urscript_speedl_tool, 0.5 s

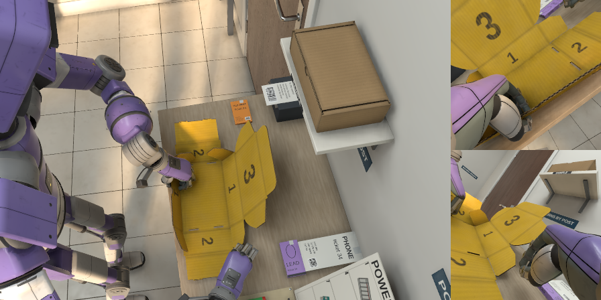R 23 1162 326, 28 78 56, 38 -63 68, 0, tips 16 45 121, 21 56 124, 4 56 124, -13 60 121. L -164 1197 536, -19 98 -2, -97 -20 -11, 5, tips 17 -44 118, 21 -61 122, 4 -66 122, -12 -69 121. Base. Camera 1214, -1 88 48, 100 2 0

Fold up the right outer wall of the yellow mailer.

speedl(in_tool([-0.037, 0.016, 0.037, -0.19, 0.10, -0.16]), a=5) # right
rq_move(229) # right
set_thumb([0.000, 0.000, 0.000]) # right
set_index([0.000, 0.000, 0.000]) # right
set_middle([0.000, 0.000, 0.000]) # right
set_ring([0.000, 0.000, 0.000]) # right
speedl(in_tool([0.000, -0.012, -0.005, -0.41, 0.01, 0.00]), a=5) # left
rq_move(255) # left
set_thumb([-0.001, -0.001, 0.004]) # left
set_index([-0.001, 0.007, 0.001]) # left
set_middle([-0.001, 0.008, 0.000]) # left
set_ring([0.000, 0.012, 0.000]) # left
set_base([0.000, 0.000, 0.000])
